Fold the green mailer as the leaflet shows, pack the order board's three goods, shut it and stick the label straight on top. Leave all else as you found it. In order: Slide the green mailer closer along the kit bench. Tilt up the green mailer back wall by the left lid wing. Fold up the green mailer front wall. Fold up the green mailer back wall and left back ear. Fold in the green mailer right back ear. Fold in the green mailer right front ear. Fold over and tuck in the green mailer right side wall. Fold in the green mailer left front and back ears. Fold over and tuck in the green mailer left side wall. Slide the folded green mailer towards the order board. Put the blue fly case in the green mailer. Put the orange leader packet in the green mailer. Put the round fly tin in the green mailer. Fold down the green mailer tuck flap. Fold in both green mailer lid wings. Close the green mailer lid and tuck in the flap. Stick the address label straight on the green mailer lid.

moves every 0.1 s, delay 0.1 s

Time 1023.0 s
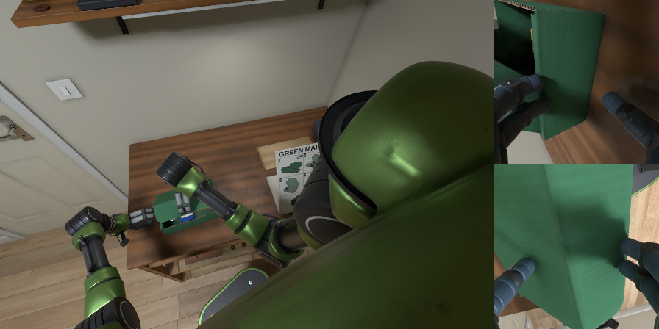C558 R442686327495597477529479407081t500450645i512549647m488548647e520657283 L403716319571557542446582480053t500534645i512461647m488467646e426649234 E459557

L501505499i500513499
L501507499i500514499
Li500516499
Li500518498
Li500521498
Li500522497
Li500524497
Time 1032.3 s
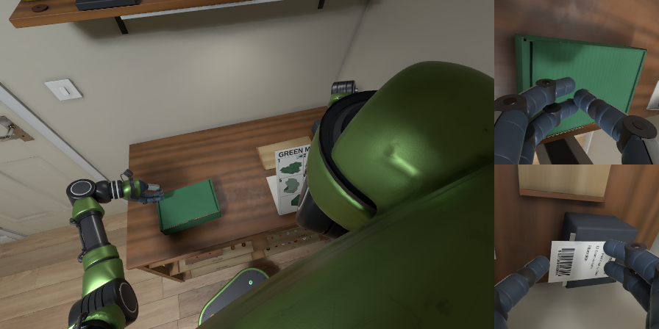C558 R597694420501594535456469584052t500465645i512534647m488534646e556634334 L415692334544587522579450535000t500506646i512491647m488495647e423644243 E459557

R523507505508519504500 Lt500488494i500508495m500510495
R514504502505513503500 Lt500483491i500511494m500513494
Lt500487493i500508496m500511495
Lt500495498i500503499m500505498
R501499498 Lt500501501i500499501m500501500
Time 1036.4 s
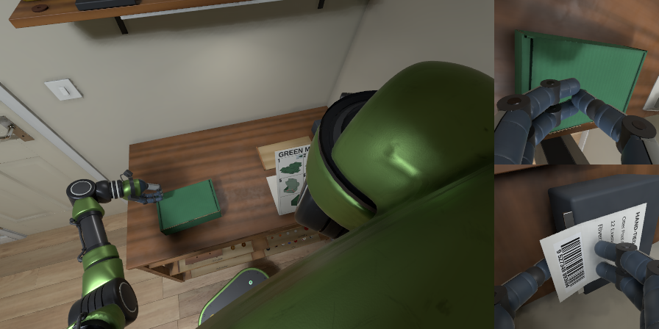C558 R605708425506590544481458589032t500475645i512525647m488525646e563624341 L415692333545587521578450537000t500504644i512494646m488496646e423644242 E459557

R500496495t500505500i500495500m500495500
R500496494t500505500i500494500m500495500
R501497494t500505500i500495500m500495500
R501497494t500505500i500495500m500495500
R501497495t500504500i500495500m500495500
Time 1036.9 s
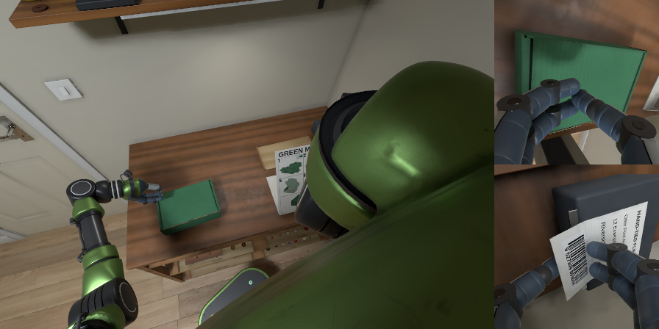C558 R605707423506590544481458589018t500483645i512517647m488518647e563627339 L415692333545587521578450537000t500504644i512494646m488496646e423644242 E459557

R500497496t500505500i500495500m500495500
R500497496i500495500m500495500
R500498496t500502499i500498499m500498499
R500498496t500508496i500493497m500494497
Rt500513494i500489495m500491496
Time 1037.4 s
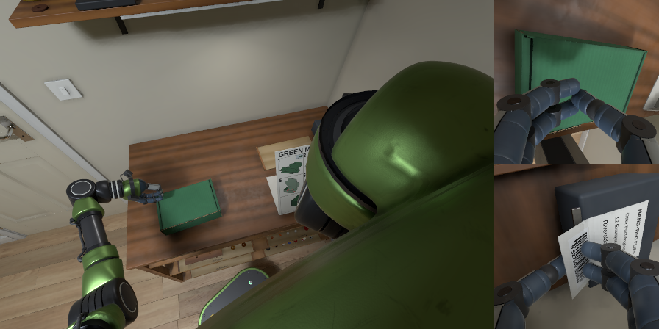C558 R605706422506590544481458589007t500488645i512513647m488512646e562628337 L415692333545587521578450537000t500504644i512494646m488496646e423644243 E459557

Ri500488495m500491497
Rt500511495i500485494m500490496
Rt500511494i500484493m500487495
R500500496i500484493m500487494
Rt500512494i500483493m500486494
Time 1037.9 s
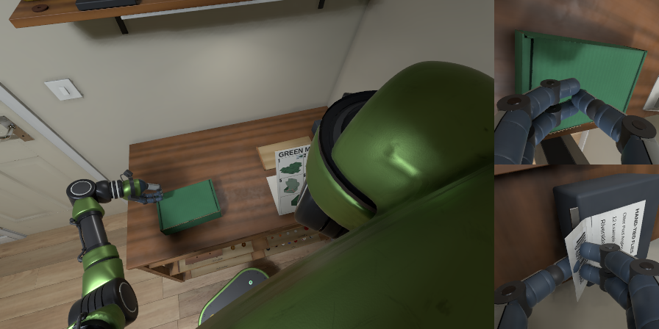C558 R605706423506589544480457588000t500495642i512511646m488510645e562629337 L415692333545587521578450537000t500504644i512494646m488496646e423644242 E459557

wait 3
Rt500511494i500483492
hold
hold
R500496497500500500500
R499490499
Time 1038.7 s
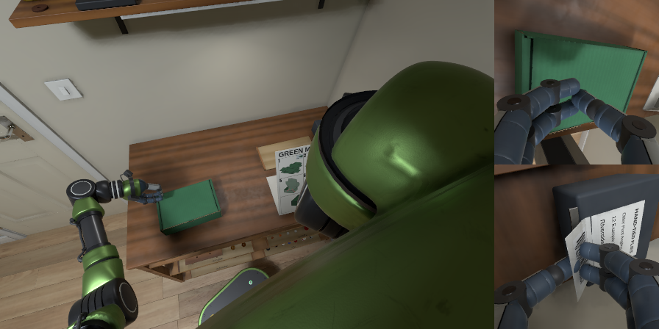C558 R605706423506589545480457588000t500495642i512511646m488509645e562629337 L415692333545587521578450537000t500504644i512494646m488496646e423644242 E459557

R499484501501500500500
R498478504503500501500
R498473507506500501500t500510495i500488494m500487494
R497468508508500502500 L500499499
R497464507509500502500
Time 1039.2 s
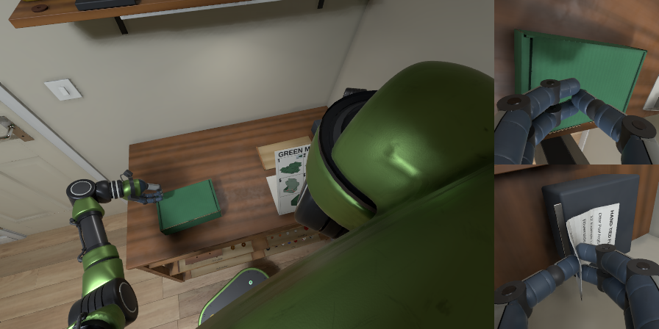C558 R605699425505588548481454586000t500495642i512507645m488507644e561630336 L415692333545587521578450537000t500504644i512494646m488496646e423644243 E459557

R497460506510500503500
R496456504511500503500
R496455502512500503500
R497465501509500502500
hold
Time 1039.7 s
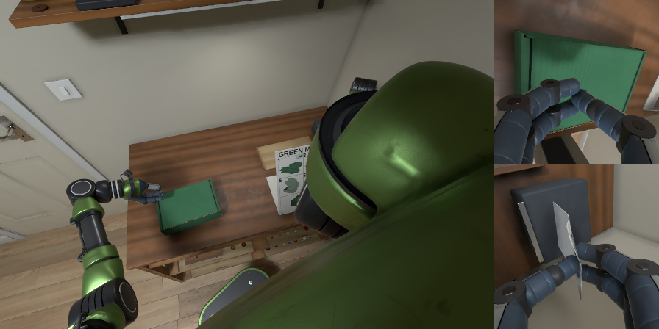C558 R603682427502580560483441579000t500495642i512507645m488507644e560635331 L415692333545587521578450537000t500504644i512494646m488496646e423644243 E459557

hold
hold
hold
hold
R483494495503505498500
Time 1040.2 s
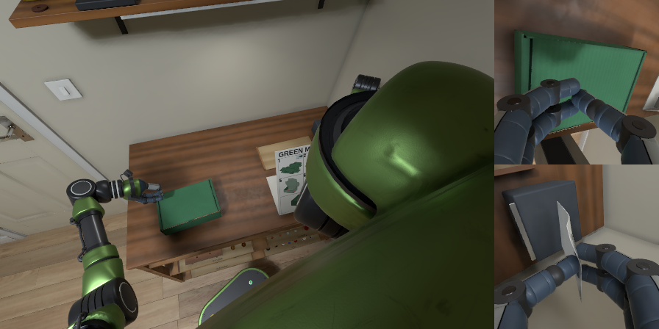C558 R603679428501578562484439577000t500495642i512507645m488507644e560636330 L415692333545587521578450537000t500504644i512494646m488496646e423644243 E459557

R465490491506511497500
R444487485509518495500
R432485481511522494500t500510496m500487493
R425487478511524494500
R422489477511525494500
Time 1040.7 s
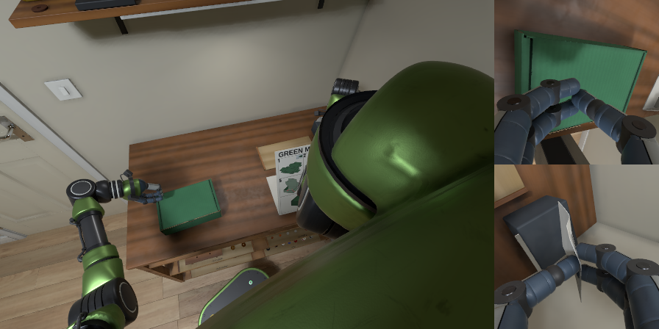C558 R586675424518572567495432573000t500495642i512507645m488507644e550644321 L415692333545587521578450537000t500504644i512494646m488496646e423644243 E459557

R422492475511524494500
R423495474511523495500
R423497472511521495500
R424499470510519495500i500487495m500486493
R425501468510516496500
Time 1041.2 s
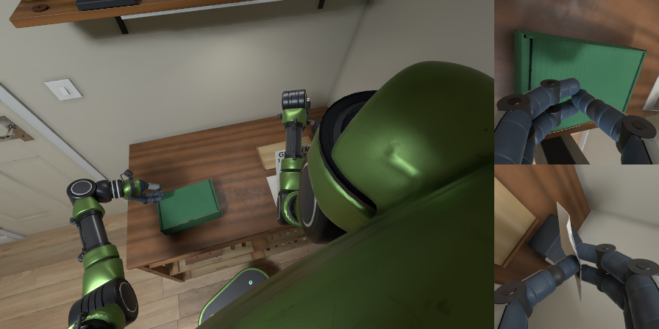C558 R556673414546559567511422561000t500495642i512507645m488507644e534653306 L415692334545587521578450537000t500504644i512494646m488496646e424644243 E459557

R426502465510513496500
R428503462510510497500
R430504460510507497500
R432505457509502498500
R434506454509498499500
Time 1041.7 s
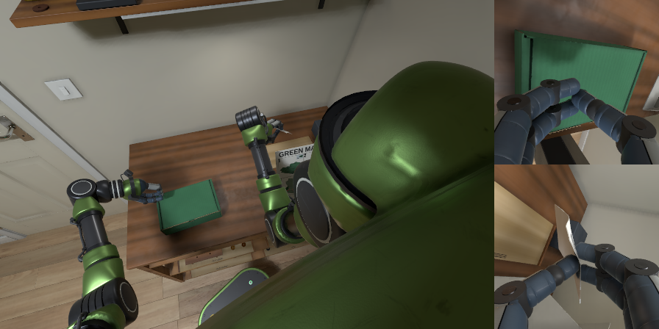C558 R527674399559547566516414548000t500495643i512507646m488506644e526656295 L416692334545587521578450537000t500504644i512494646m488496646e424644243 E459557

R436507451508494499500
R438507449508492499500t500511495i500486493m500486492
R440508448508489500500
R441508448508486500500
R442508447507484501500
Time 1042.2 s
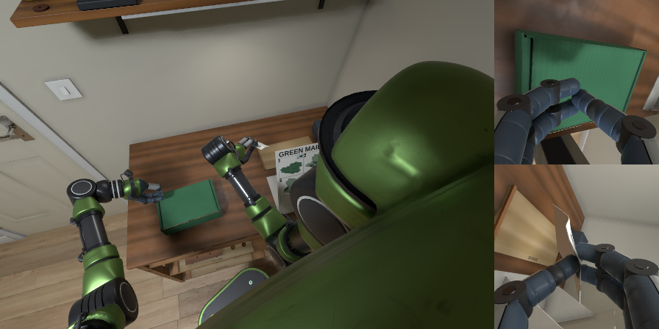C558 R501677380553538576510408539000t500495643i512507646m488506644e528658282 L416692334545587521578450537000t500504644i512494646m488496646e424644243 E459557

R442508446507482501500
R443509445507481501500
R444509444507479502500
R444509444506478502500
R445509444506478502500
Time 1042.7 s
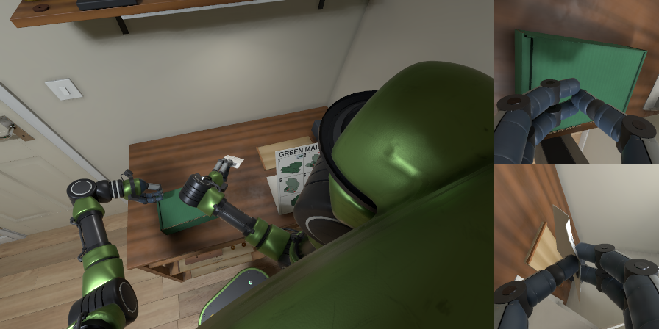C558 R478680358532530590503405531000t500495643i512507646m488506644e536658274 L415692334545587521578450537000t500504644i512494646m488496646e424644243 E459557

R445509444506477502500
R445509444506476503500
R446509445506476503500
R447509446506477503500
R453507452505479503500
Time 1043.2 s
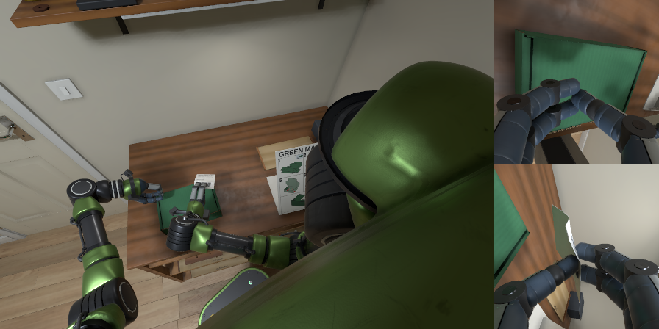C558 R455683336501522597498403522000t500495643i512507646m488506644e540658275 L415692334545587521578450537000t500504644i512494646m488496646e424644243 E459557

R462506460504483503500
R475504474502488502500
R487502486
hold
hold
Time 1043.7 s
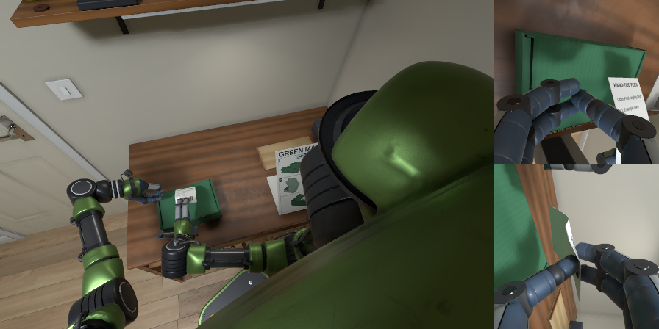C558 R443685323483518597497402518000t500495643i512507646m488506644e538658276 L415692334545587521578450537000t500504644i512494646m488496646e424644243 E459557

hold
Rt500510496m500485492 Lm500501500
hold
hold
R501500500
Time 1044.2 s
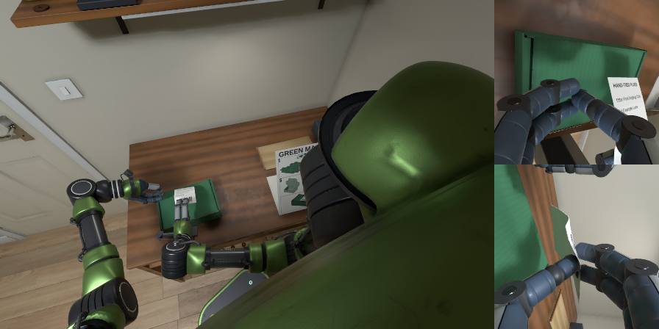C558 R442685323482518597497402518000t500494643i512507646m488506644e538658276 L415692334545587521578450537000t500504644i512494646m488496647e424644243 E459557

R502500501
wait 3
R500499499
hold
R498505502501499499500 L501500500m500502499
R493516509502497496500 L500500502
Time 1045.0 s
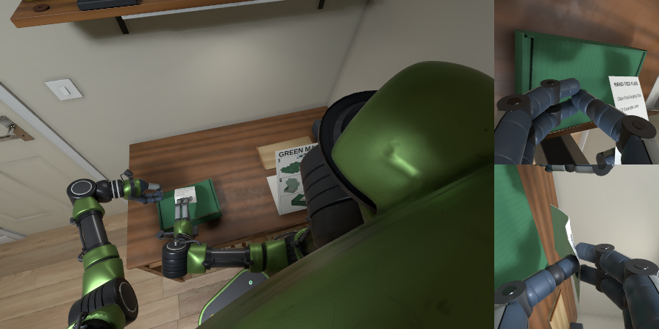C558 R443685324482518597497402518000t500494643i512507646m488505644e539658276 L415692334545587521578450537000t500504644i512494646m488496647e424644243 E459557

R491524513502496494500 L500501504
R490527513502495494500 L501501505
R493525509498496494500 L502503504
R496522504492498493500 L503503504
R499518501483500492500 L506505503
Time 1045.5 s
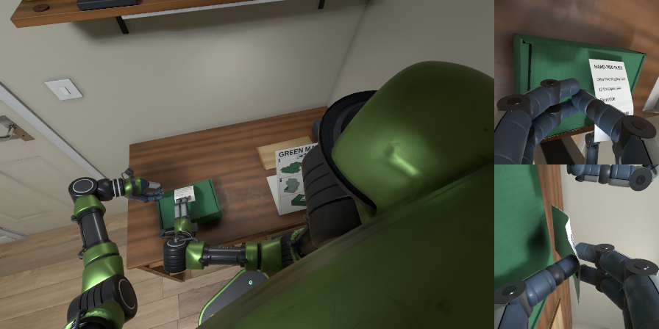C558 R439695328478518596489402516000t500494643i512507646m488505644e536658276 L416693336545587521578450537000t500504644i512494646m488496646e423643245 E459557

R501514499473502490500 L508505503
R501509498473502491500 L517507506
R500505497480502494500 L530508510
L540511513
L542513513
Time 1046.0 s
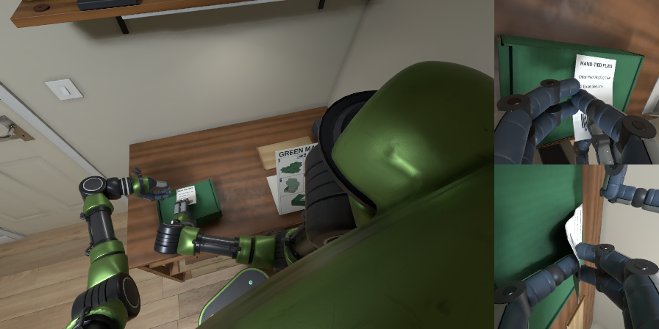C558 R439700327484547587478413544000t500494643i512507646m488505644e531658276 L422696339545587521578450537000t500504644i512494646m488496646e425643246 E459557

R501499499 L537515512
L530517509
L520519506
L511520503
L505520501
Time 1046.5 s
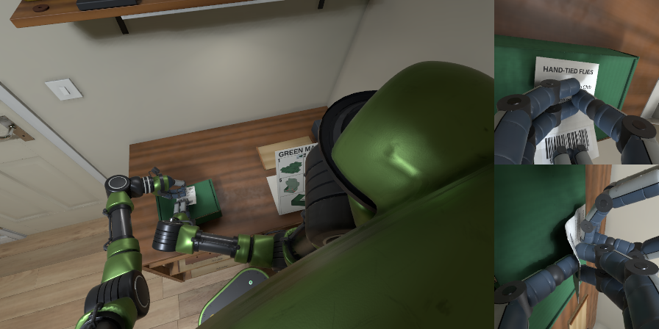C558 R439700327485549586478414546000t500494643i512507646m488505644e529658276 L434703343545587521578450537000t500504644i512494646m488496646e430644248 E459557

L502519500
L501516499
L501513498
Lm500499501
Li500495502m500497501
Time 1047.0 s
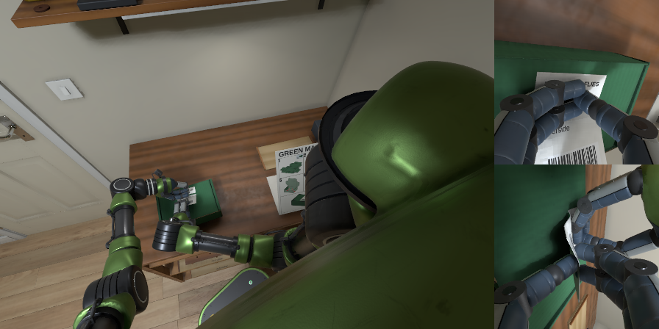C558 R439701328485549586478414545000t500494643i512506645m488505644e529658277 L434708344545587522578450537000t500506645i512499643m488500644e429642251 E459557

hold
Lt500497499
Lt500494497i500497502m500499501
Lt500486493i500502500m500505498
Rt500508497i500490495m500489494 Lt500479488i500508497m500510495
R500498501t500503499i500496498m500496498
Rt500499500i500501500m500501500 L503508497
R500497502t500498500i500502500m500502500 Lt500480490m500510495
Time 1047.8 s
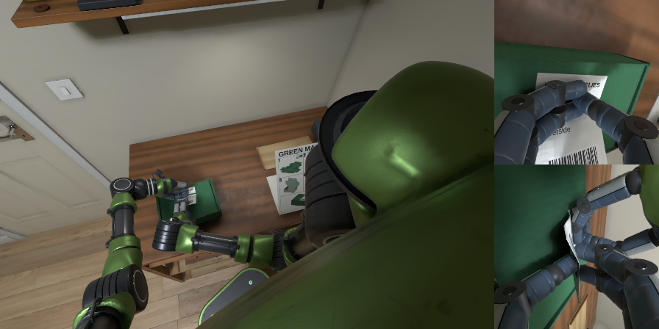C558 R439700328485549586478414545000t500493644i512506646m488506644e529658277 L434708345545587522578450537000t500505644i512501643m488501644e429642251 E459557

R500496502t500499500i500500499m500500499
R499495502t500499500i500501500m500501500
R500495501t500496500i500504500m500504500 Lt500483492i500505498m500509496
R500495500t500489501i500510501m500510502 Lt500487494i500502499m500507497
R500495500t500487501i500510501 Lt500491496i500499500m500503499
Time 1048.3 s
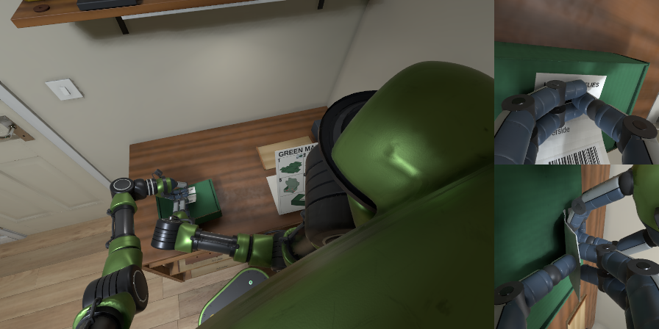C558 R439699328485549586478414545001t500490644i512509645m488508644e529658277 L434708345545586522578450536000t500504644i512500643m488501644e429642251 E459557

R500494499t500488501m500507502 Lt500495499i500496502m500500501
R501493498t500492501m500504501
R503492493t500495501
R505492489i500501500
R506491484t500502500 L502509497499500500500
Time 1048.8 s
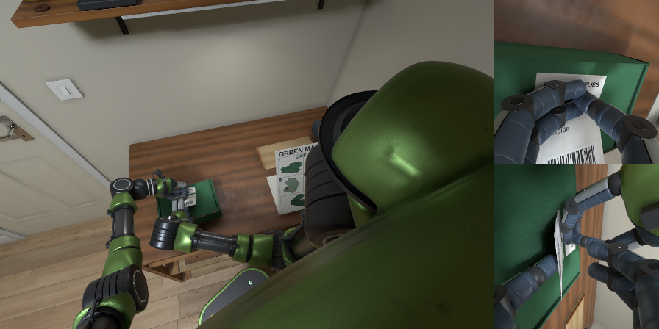C558 R439697328484549586478414545028t500473646i512518646m488518646e529658277 L434708344545586522578450537000t500505645i512500643m488501645e429642251 E459557

R507490482t500506499
R505491483t500509498
R503493487t500511497
Rt500511496 L502509499
Rt500512496
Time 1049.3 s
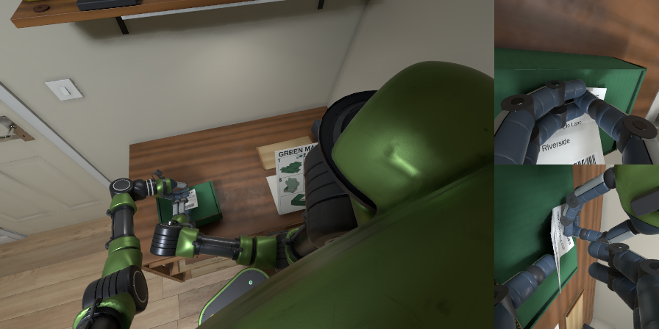C558 R441694324485548586478413545029t500472647i512519646m488518646e531658276 L434708344546586522578449536000t500506646i512500643m488502644e429642251 E459557

Rt500512496
Rt500511496
Rt500510496
hold
R501497494t500509497
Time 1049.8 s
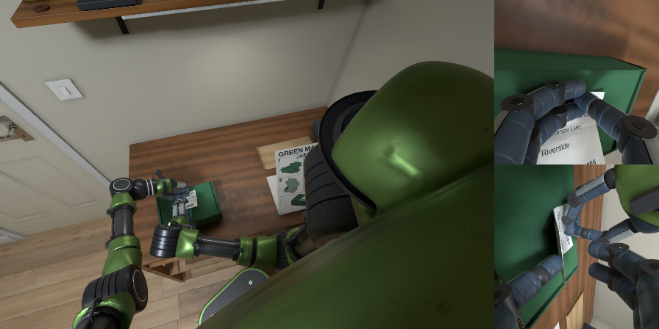C558 R441694323485549586478413545023t500479646i512519646m488518646e531658276 L434708344546586522578449537000t500506646i512500643m488502644e429642251 E459557

R504496489
R505495485
R506494484
R505495486
Rt500504498
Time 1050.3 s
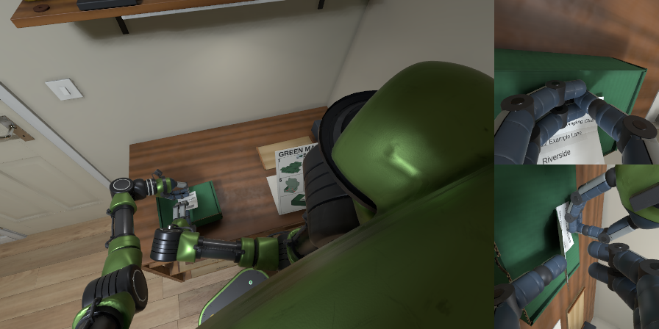C558 R442693320485549586478413545019t500483645i512519646m488518646e533658276 L434708344546586522578449537000t500506646i512500643m488503644e429642251 E459557

Rt500502499
Rt500499500
Rt500498501
Rt500496501
Rt500496502
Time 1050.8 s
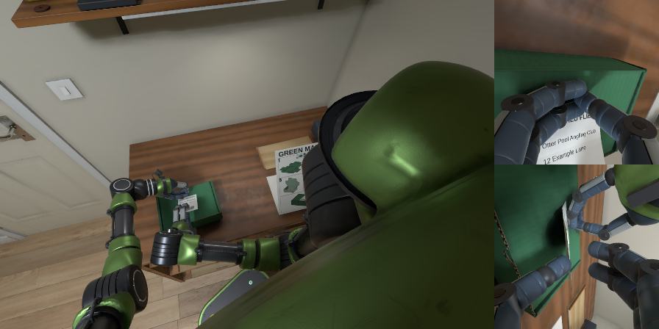C558 R443693318485549586478414545016t500486643i512519646m488518646e533658277 L434708345546586523578449536000t500506646i512500643m488502645e429642251 E459557

Rt500496502
Rt500496501
Rt500497501
hold
hold
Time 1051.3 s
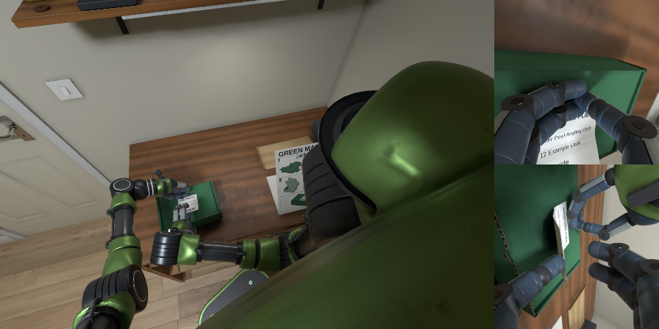C558 R443693318485549586478414545022t500480645i512519646m488518646e533658277 L434708345546586523578449536000t500506646i512500643m488502645e429642251 E459557

hold
hold
R502498497500501500500
R503496494
R503496494
